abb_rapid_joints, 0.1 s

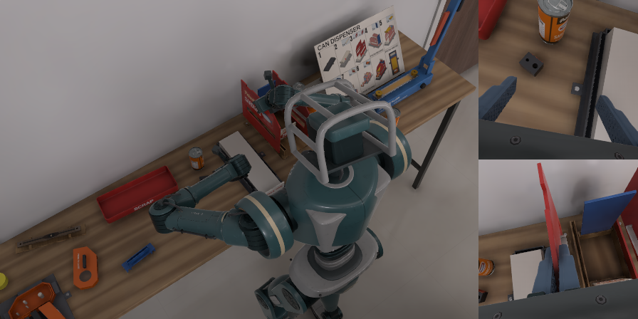R joints 56 31 -54 113 -150 95 57, 540 -128 233, 65 0 -76, 1 -100 1, 5. L joints 66 36 -94 119 -151 83 91, 451 104 96, 57 2 -82, 3 -100 0, 104. Torso joints 461. Base. Camera -443 569 1582, 50 -30 -82, -56 -83 -4
T_ROB_R: MoveAbsJ [55.6,31.0,-53.8,113.0,-149.6,95.4,56.7], vmax, fine, tool0;
T_ROB_R: g_MoveTo 4.9;
T_ROB_L: MoveAbsJ [65.9,36.0,-93.8,118.8,-150.6,83.3,90.7], vmax, fine, tool0;
T_ROB_L: g_MoveTo 104.4;
Set_torso [461.2];
Set_base [0.0,0.0,0.0];

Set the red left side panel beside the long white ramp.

T_ROB_R: MoveAbsJ [65.8,25.2,-64.9,112.6,-146.2,99.2,68.0], vmax, fine, tool0;
T_ROB_R: g_MoveTo 0.0;
T_ROB_L: MoveAbsJ [66.0,49.2,-94.3,125.0,-150.2,77.9,87.8], vmax, fine, tool0;
T_ROB_L: g_MoveTo 107.4;
Set_base [-0.1,-0.1,0.0];
